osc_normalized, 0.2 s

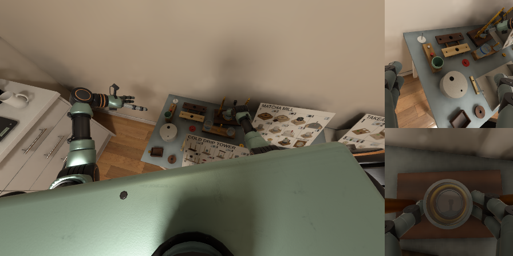R 566 -364 71, 45 -11 -88, -23 -97 0, 59, tips 0 -39 145, 12 38 146, -12 37 146. L 575 217 315, 26 -70 -67, -75 -58 31, 126, tips 0 75 145, 12 -74 147, -12 -74 147. Base. Camera 115 -10 891, 42 -7 -90, -16 -99 0

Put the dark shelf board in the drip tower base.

[-0.003, 0.003, -0.004, 0.000, 0.000, 0.000, -0.03, 0.000, 0.000, 0.000, 0.000, 0.000, 0.000, 0.000, 0.000, 0.000, 0.000, 0.000, 0.000, 0.000, 0.000, 0.000, -1.00, 0.000, 0.000, 0.000, 0.000, 0.000, 0.000, 0.000, 0.000, 0.000, 0.000, 0.000, 0.000]
